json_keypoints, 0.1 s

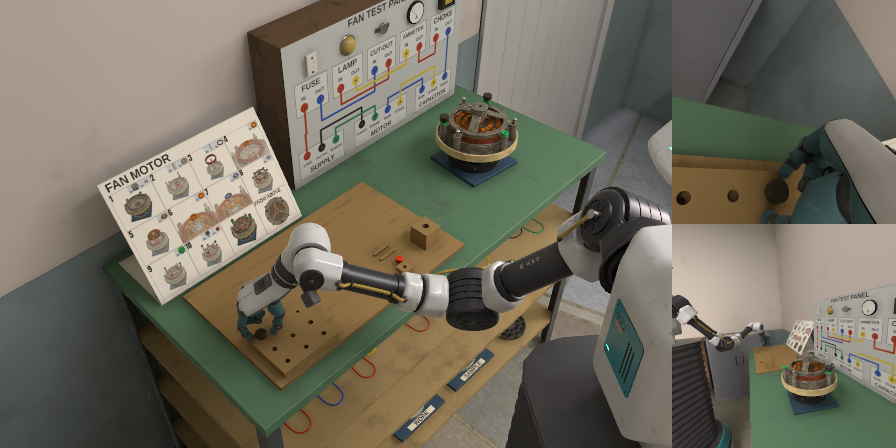R 599 -339 47, 5 1 -100, 98 17 5, 20, tips 15 23 124, 15 71 125, 6 44 74, -10 40 66, -22 39 60. Base. Camera 459 525 1098, -2 -74 -67, -100 6 -4
{"arm": {"points": [593.0, -339.5, 166.5, 579.5, -342.1, 45.7, 618.6, -335.2, 47.7], "thumb": [14.8, 22.7, 124.5], "index": [15.3, 71.4, 125.4], "middle": [6.2, 43.5, 74.1], "ring": [-9.8, 40.2, 65.7], "little": [-21.6, 38.9, 59.5]}, "base": [0.0, 0.0, 0.000]}

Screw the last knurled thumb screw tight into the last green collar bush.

{"arm": {"points": [593.2, -339.8, 166.3, 583.0, -341.7, 45.6, 615.0, -336.2, 47.3], "thumb": [14.8, 27.7, 124.5], "index": [15.3, 66.4, 125.4], "middle": [6.1, 42.9, 73.4], "little": [-21.4, 38.8, 59.6]}, "base": [0.0, -0.1, 0.000]}
